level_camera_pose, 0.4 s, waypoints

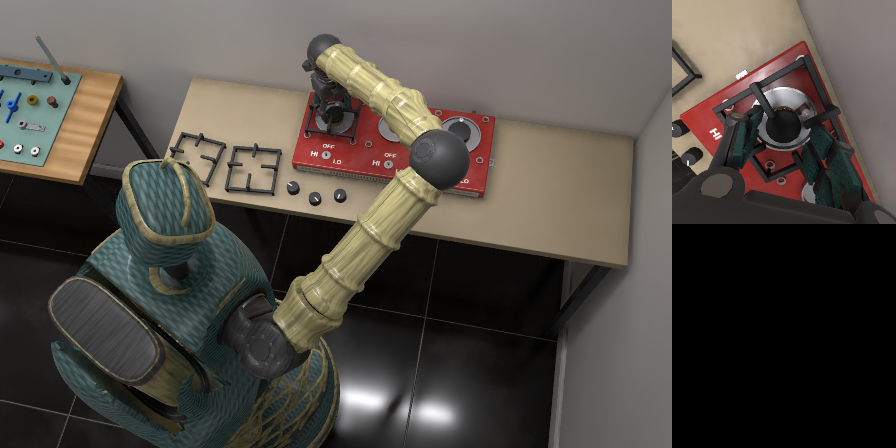R -124 1550 1035, 1 100 0, 84 0 54, 60. Base. Camera 2482, -7 91 41, 100 8 0
R469887509501600500584500554060 B500500500

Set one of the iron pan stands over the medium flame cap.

R469891509500600500584500554051
